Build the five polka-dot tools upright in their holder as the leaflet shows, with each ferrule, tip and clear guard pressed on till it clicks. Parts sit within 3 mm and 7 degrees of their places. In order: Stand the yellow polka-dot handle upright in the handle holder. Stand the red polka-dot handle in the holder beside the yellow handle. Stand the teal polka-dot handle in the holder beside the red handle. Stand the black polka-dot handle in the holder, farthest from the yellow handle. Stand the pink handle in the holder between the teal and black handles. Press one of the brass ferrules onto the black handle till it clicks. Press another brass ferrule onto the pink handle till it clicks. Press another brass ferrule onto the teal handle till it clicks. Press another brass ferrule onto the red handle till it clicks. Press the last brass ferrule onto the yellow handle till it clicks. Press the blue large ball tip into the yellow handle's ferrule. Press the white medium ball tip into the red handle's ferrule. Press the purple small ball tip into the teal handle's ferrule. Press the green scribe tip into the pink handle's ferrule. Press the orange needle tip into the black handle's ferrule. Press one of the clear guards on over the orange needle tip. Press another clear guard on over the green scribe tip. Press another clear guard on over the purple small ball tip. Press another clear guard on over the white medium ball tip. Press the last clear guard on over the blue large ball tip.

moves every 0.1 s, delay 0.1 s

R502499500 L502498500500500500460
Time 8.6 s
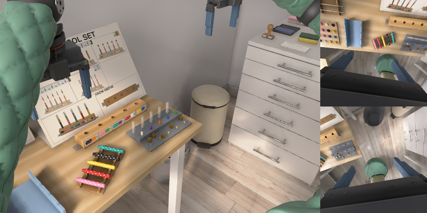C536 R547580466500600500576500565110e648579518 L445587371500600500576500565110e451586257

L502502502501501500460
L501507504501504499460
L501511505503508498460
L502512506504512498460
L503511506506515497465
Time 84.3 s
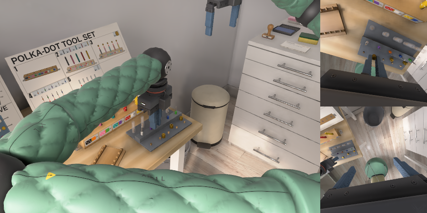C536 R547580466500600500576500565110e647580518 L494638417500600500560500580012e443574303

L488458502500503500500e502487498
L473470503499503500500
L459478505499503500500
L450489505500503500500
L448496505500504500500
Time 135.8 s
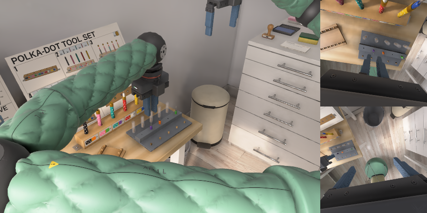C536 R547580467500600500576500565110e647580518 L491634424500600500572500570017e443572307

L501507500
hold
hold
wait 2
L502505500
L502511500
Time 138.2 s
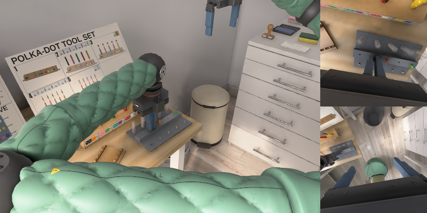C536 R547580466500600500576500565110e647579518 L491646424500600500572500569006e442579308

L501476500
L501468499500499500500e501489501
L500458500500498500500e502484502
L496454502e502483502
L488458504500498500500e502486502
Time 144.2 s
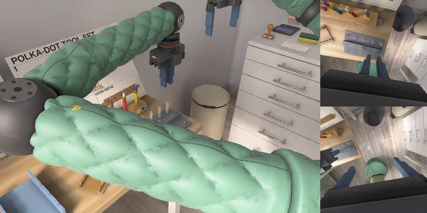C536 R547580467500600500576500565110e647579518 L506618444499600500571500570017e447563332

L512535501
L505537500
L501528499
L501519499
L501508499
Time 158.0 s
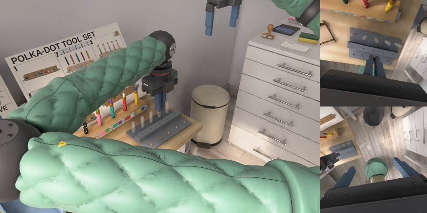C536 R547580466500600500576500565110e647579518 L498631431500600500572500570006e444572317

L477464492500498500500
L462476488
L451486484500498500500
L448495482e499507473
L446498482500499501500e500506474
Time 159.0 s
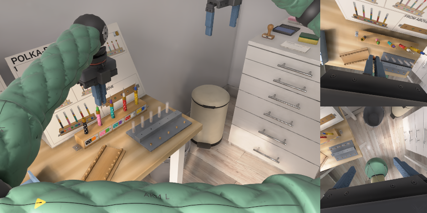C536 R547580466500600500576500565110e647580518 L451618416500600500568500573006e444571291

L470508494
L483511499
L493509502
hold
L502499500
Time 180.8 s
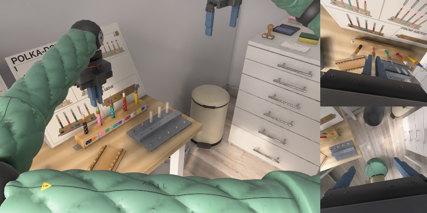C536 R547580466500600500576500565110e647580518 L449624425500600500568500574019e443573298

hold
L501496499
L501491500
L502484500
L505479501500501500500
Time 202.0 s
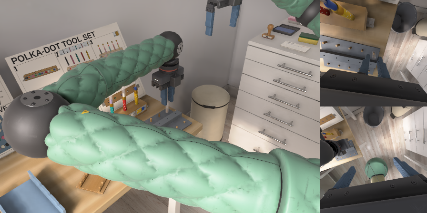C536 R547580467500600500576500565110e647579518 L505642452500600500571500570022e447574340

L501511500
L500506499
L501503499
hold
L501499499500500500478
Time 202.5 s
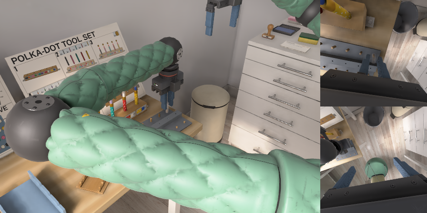C536 R547580467500600500576500565110e647579518 L505647452500600500571500570022e447577341

hold
hold
hold
L501498500
L501492500
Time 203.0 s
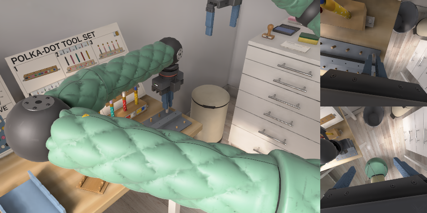C536 R547580467500600500576500565110e647579518 L505647452500600500571500570011e447577341

L501486499
L500481499e501493501
L500479499e502492503
L501472500e502489502
L501463500e502486501
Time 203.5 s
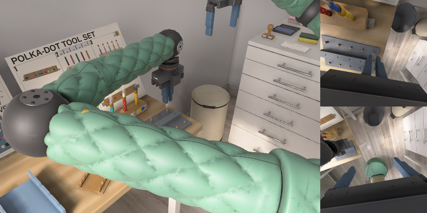C536 R547580467500600500576500565110e647579518 L505639452500600500571500570011e447573340

L501455500500499500500e503483501
L500450499500498500500e503482500
L496451499500498500500e504482501
L490455500500498500500e503484499
L479467500500498500500
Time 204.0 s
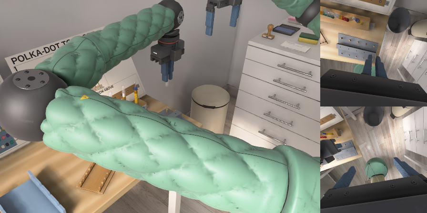C536 R547580467500600500576500565110e647579518 L504616452500600500570500572011e449563338

L468476501500498500500
L458488501
L454496502500499500500
L458503502
L468507503e498507498
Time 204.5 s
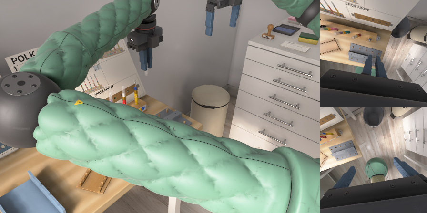C536 R547580467500600500576500565110e647579518 L484608453501600500568499574011e448561333

L482509503500500501500
L491509503
L498506501
hold
L501499500
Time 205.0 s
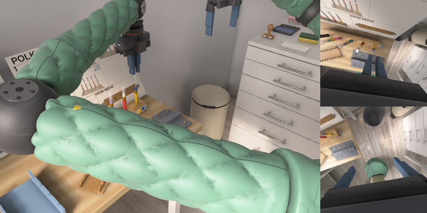C536 R547580467500600500576500565110e647579518 L477613455500600500568500574011e447563331

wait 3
L501500500
L502502500
L502503500
L502504500
L501504500
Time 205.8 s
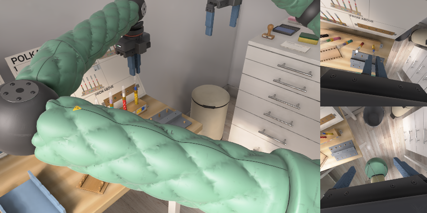C536 R547580466500600500576500565110e647579518 L477614455500600500568500574011e447564332

L501504500
L501504499
L501504499
L501503500
L501503500
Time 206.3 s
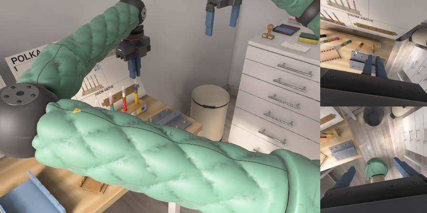C536 R547580466500600500576500565110e647579518 L477617455500600500568500574011e447566332

L501504500500500501500
L501504499
L501504499
L501504499
L501504500
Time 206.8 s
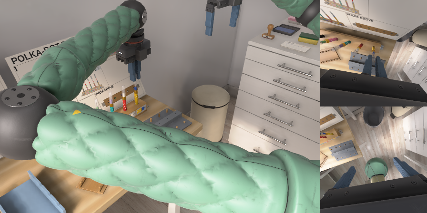C536 R547580466500600500576500565110e647579518 L477620455500600500568500574011e446567332

L501504500
L501504500
L501504499
L501504499
L501504500
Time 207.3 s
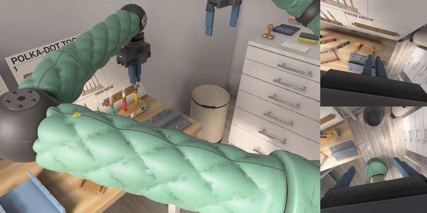C536 R547580467500600500576500565110e647579518 L477623455500600500568500574011e446568332

L501504500
L501503500
L501503500
hold
hold
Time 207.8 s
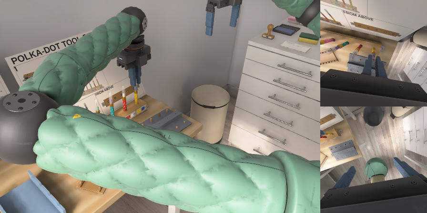C536 R547580466500600500576500565110e647579518 L477624455500600500568500574011e446569332

L501501500e501500505
L501499499500500500514
L501499499500500500511
hold
hold
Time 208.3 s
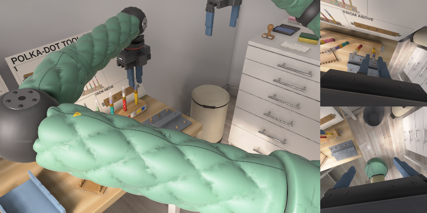C536 R547580467500600500576500565110e647580518 L477624455500600500568500574024e446568332

L502496500
L502489500
L501480500
L501468499
L502456499
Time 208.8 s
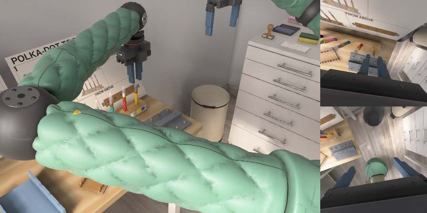C536 R547580466500600500576500565110e647579518 L477619455500600500568500574022e447567332

L504448497e505480504
L508446494500500500540e506477503
L514452488500500501540
L519465484500500501540
L518479484500500500540
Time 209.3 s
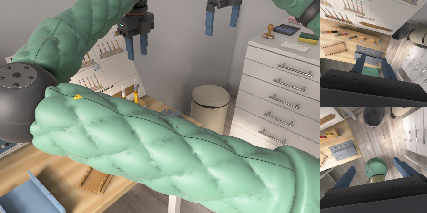C536 R547580466500600500576500565110e647579518 L481595451499600500568500574056e449556330

L514489488500500499540
L508496493500500499540
L503498498500500500520
hold
hold
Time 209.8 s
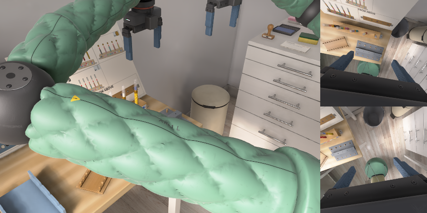C536 R547580467500600500576500565110e647580518 L485591447499600501568500574109e449554327

L501499499
hold
hold
hold
hold
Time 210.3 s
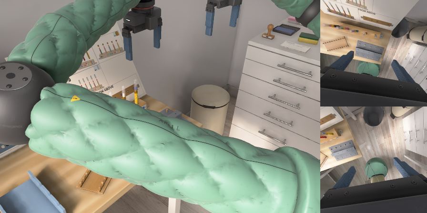C536 R547580466500600500576500565110e647579518 L485591447499600501568500574109e449554327

hold
hold
hold
hold
hold
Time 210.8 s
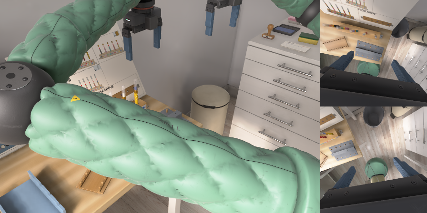C536 R547580466500600500576500565110e647579518 L485591447499600501568500574109e449554327

done
